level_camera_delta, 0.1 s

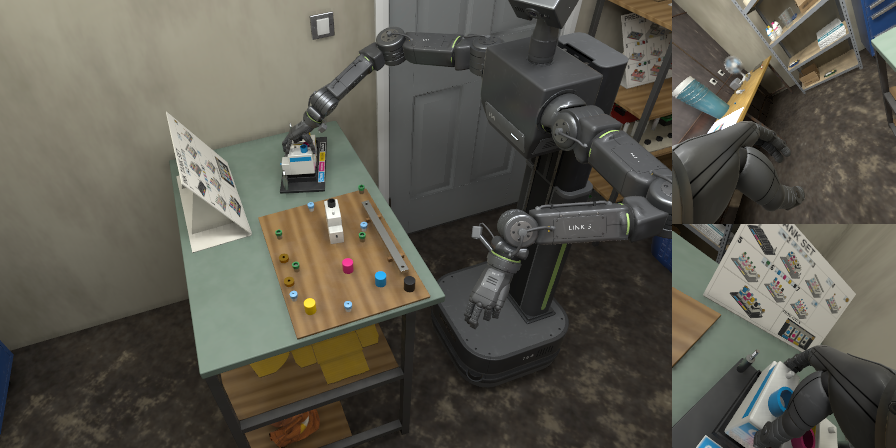R -194 1000 1417, 0 100 0, -100 0 1, 79, tips 13 -5 104, 20 88 105, 5 85 105, -9 36 47, -18 35 43. L 235 893 646, 0 100 0, 61 0 79, 39, tips 13 -14 104, 20 -65 105, 5 -65 105, -8 -34 56, -18 -33 50. Base. Camera 1127, -5 69 72, 100 7 0

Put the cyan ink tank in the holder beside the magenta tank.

R500500500500500500485t502542497i499480504m500480499r500500500l500500500 L500500500500500500501t500499500i500501500m500500500r500500500l500500500 B500500500
